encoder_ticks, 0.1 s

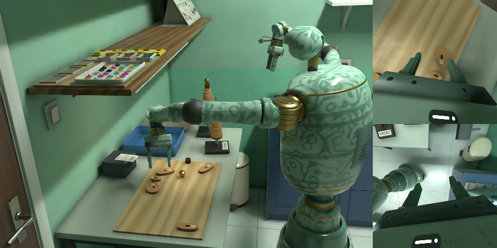R joints 118 70 -86 84 -121 130 -72, 481 -434 322, 12 23 -97, 70 -71 -9, 70. L joints 105 42 -119 66 -132 124 111, 508 441 108, -37 39 -84, 73 68 -1, 66. Torso joints 318. Base. Camera -478 1397 843, 61 -70 -38, -77 -64 -5
3388,2841,1074,3004,674,3525,1233,70,3242,2522,692,2804,550,3457,3316,66,318,0,0,2048

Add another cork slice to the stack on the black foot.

3388,2841,1073,3003,673,3525,1232,70,3168,2514,726,2657,578,3404,3312,66,318,0,0,2048
